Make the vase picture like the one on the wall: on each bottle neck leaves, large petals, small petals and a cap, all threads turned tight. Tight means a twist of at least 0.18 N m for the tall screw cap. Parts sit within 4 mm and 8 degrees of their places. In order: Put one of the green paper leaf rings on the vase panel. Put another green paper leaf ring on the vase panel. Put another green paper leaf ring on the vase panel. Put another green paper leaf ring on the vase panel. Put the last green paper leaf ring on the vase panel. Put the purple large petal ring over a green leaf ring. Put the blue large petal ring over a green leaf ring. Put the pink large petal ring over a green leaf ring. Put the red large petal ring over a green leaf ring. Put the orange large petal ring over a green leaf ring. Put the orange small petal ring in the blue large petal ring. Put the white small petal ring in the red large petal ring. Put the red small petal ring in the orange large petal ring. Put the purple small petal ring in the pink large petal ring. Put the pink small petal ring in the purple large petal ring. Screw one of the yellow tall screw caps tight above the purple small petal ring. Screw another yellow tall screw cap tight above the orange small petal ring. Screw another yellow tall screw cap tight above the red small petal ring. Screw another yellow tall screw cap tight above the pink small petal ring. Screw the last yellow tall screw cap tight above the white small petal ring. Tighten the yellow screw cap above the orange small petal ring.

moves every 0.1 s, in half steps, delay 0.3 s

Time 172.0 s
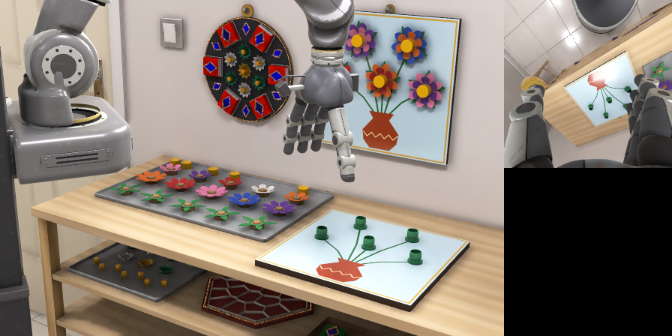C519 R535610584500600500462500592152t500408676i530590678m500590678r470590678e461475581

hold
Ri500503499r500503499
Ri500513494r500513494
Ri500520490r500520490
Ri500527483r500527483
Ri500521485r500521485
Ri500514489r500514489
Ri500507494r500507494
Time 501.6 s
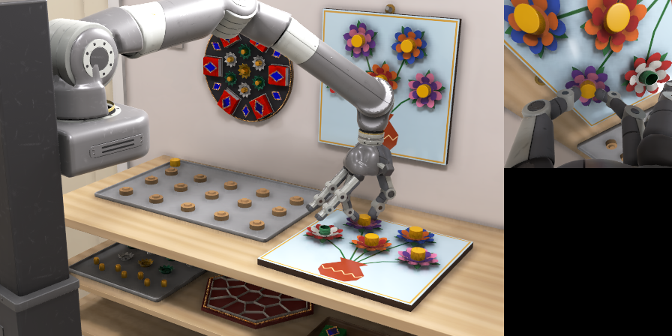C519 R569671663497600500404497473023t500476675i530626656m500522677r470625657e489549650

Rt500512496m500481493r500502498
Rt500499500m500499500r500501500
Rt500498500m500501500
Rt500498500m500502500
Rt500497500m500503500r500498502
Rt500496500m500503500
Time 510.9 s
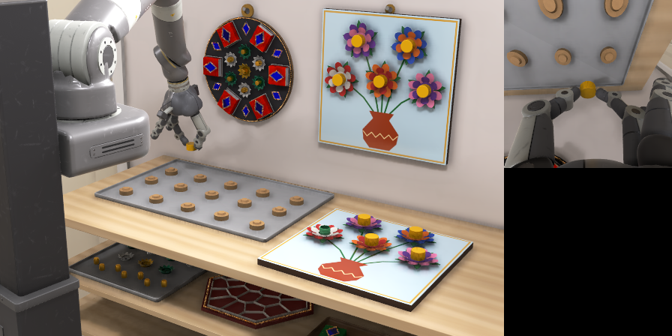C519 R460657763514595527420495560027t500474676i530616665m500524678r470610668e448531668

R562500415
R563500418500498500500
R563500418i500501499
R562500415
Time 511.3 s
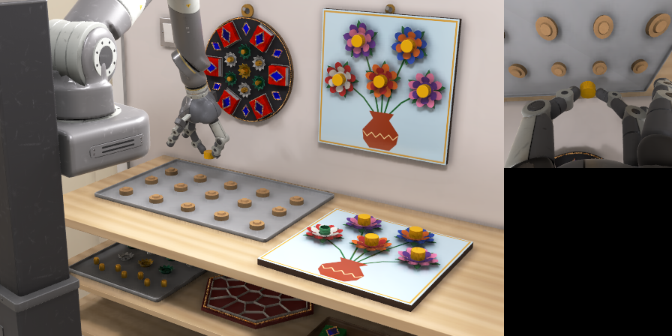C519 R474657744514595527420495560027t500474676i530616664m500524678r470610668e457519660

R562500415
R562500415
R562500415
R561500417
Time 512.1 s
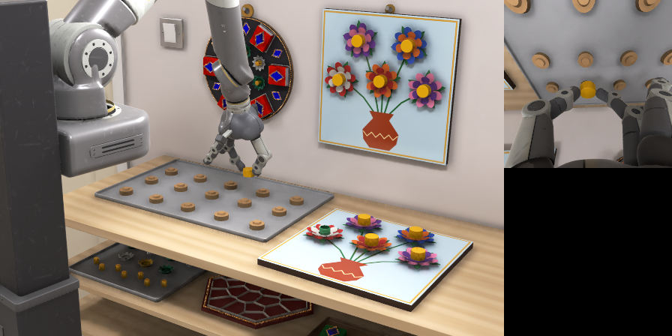C519 R502657706514595527419495559027t500474676i530613667m500524678r470610668e474507641

R562500415
R561500417
R562500415497500501500
R562500415
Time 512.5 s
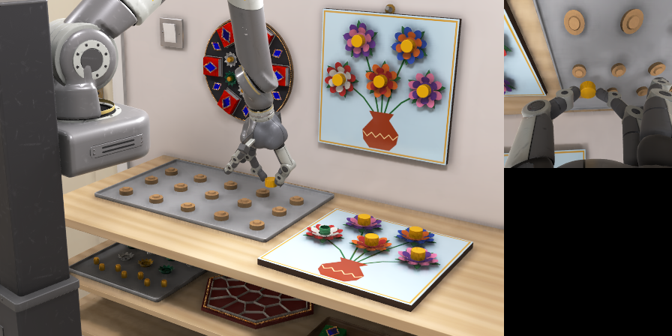C519 R516657688514595527419495559027t500474676i530613667m500524678r470610668e484504628

R564500416500500500500
R561502417
R556504426
R549506434
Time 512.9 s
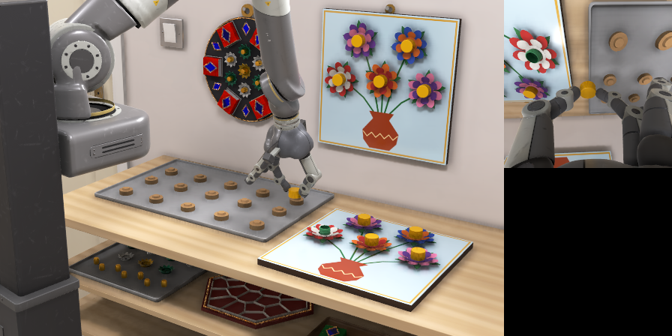C519 R529657669513596526419495559027t500474676i530613667m500524678r470610668e495505610

R539510448
R528514461
R518516477
R510514489
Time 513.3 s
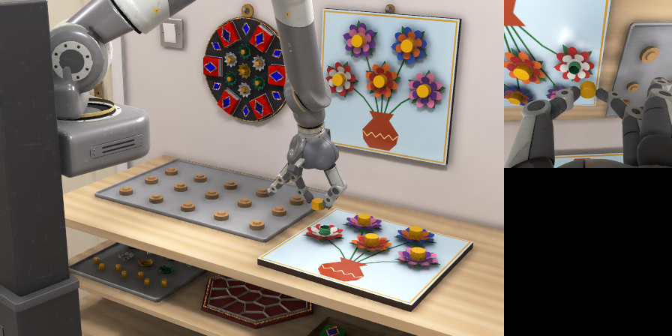C519 R542658653513596526419495559027t500474676i530613667m500524678r470610668e503508591

R501510496500498500500
hold
R500500500
hold
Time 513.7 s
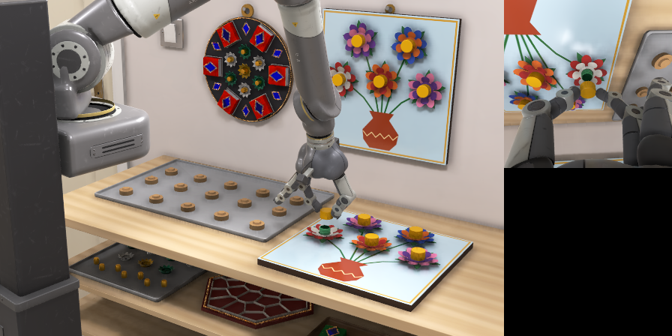C519 R545661648513596526419495559027t500474676i530613667m500524678r470610668e506512585

hold
R499504497
R497510495
R496514494
R496514494
R497512497
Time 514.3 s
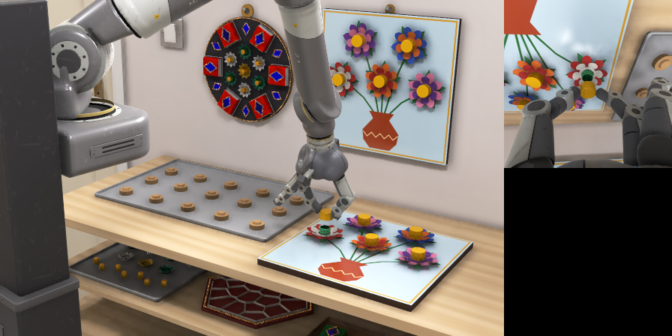C519 R545662648513596527419495558027t500474676i530613667m500524678r470610668e507512585

R498512499
R501512498
R501512498
R500510500
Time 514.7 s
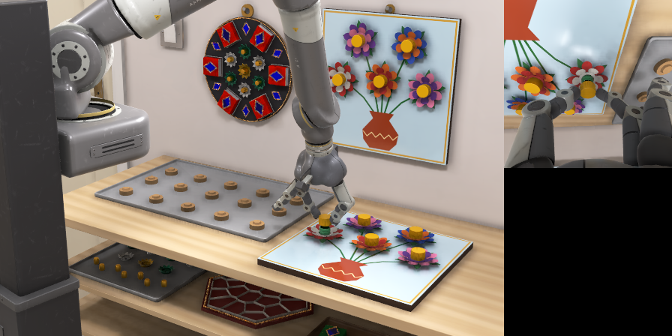C519 R544665647513596527419495558027t500474676i530613667m500524678r470610668e507514586

R499508502
R500508500
R500510500
R502506501492508504500
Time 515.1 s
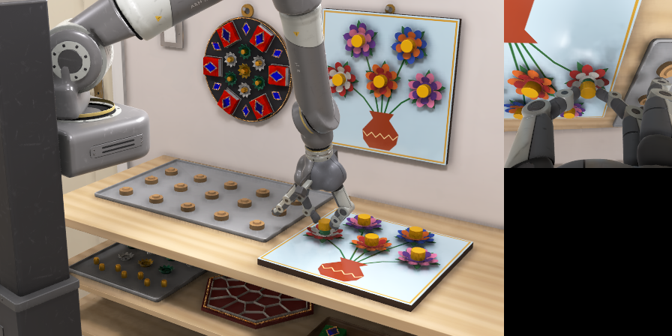C519 R544668646513596527419495558027t500474676i530613667m500524678r470610668e508515588

R503502503484518511500
R503500503482522517500
R503500503482522517500
R503500503482520517500
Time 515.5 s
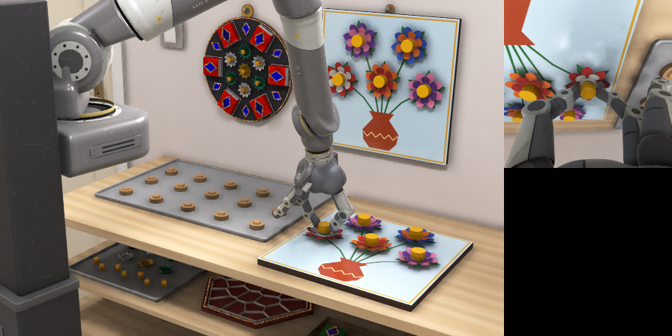C519 R544669647512596524420495560027t500474676i530613667m500524678r470610668e508516590

R503500503483522520500
R501498503489540513500
R500500500496560505500
R500500500498580499500e490488524
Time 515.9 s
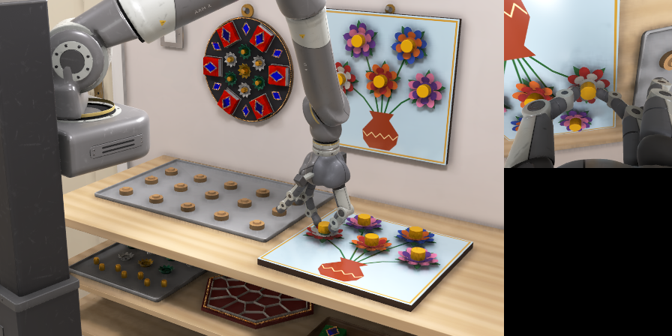C519 R544669647502600509432495573027t500474676i530613667m500525678r470610668e510520594

R500500500498594499500
R500500500500600500500
R500500500500600500500
R500498500500600500500
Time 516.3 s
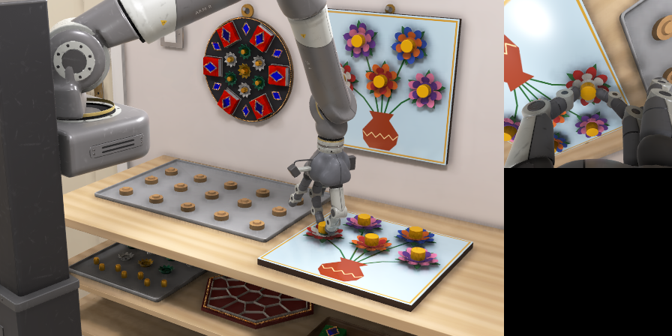C519 R545669647499600505471495596027t500474676i530613667m500524678r470610668e509521598

R502498501500600500500
R503500499500600500500
R500500500500600500500
R500500500500600500500
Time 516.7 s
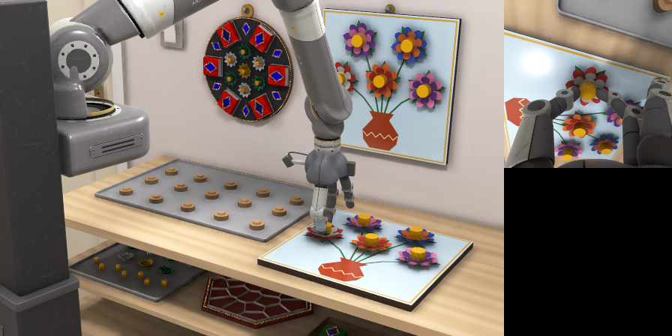C519 R545669647502600504547495588027t500474676i530613667m500524678r470610668e505517608

R499500502498600499500
R499500502500600500500
R501500503500598500500
R502500501499598502500
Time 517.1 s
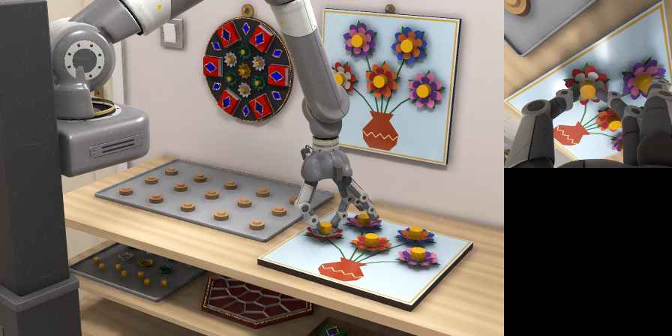C519 R545669647504600502596496529027t500473676i530613667m500524678r470610668e499515618

R502500501500600500500
R500502500500600500500
R501500498500600500500
R501500498500600500500
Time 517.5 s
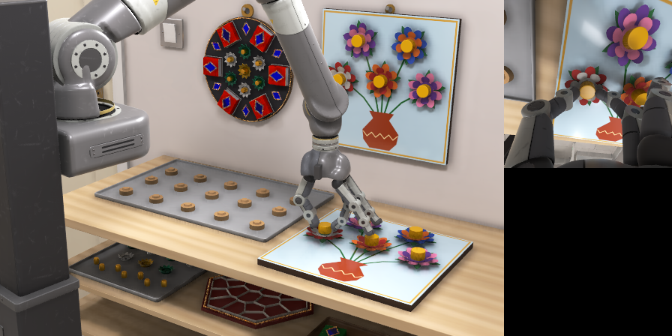C519 R545669647503600498588496453027t500473676i530613667m500523678r470610668e494517629

R501502498500600500500
R501502498500600500500
R501500498500600500500e481520532
R501502498500598500500
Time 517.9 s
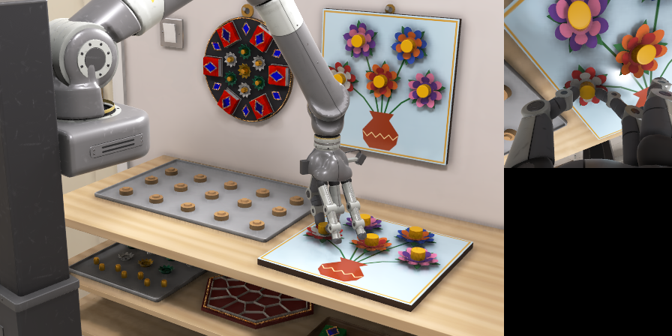C519 R545669647501600497529497404027t500473676i530613667m500523678r470610668e488519638

R501502498500598500500
R498500499499600502500
R498500499499600502500
R500502500498600499500
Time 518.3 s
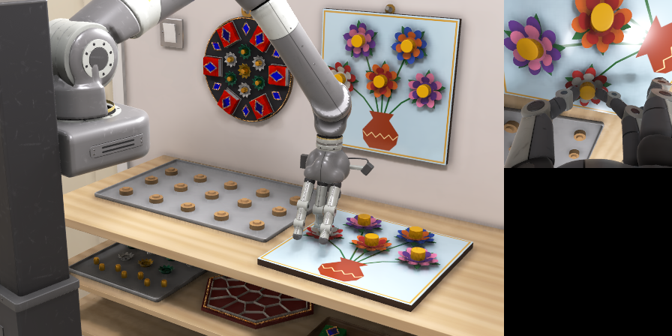C519 R545670647498600497453497412027t500473676i530613667m500523678r470610668e484524645

R501502498498598499500e481524525
R500500500500582500500
R501500498500560500500
R501500498500534500500
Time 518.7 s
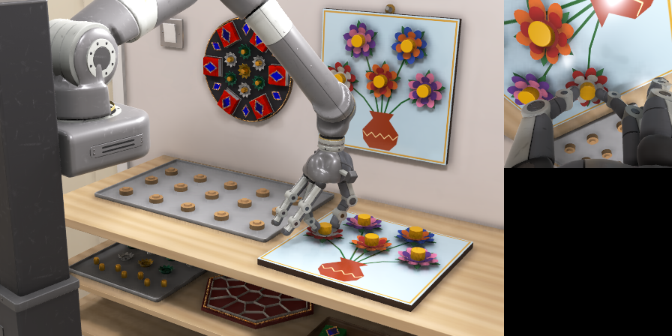C519 R545670647497600499404496471027t500473676i530613667m500523678r470610668e478530653

R500500500500512500500
hold
hold
R498498499t500502499i500502498m500498499
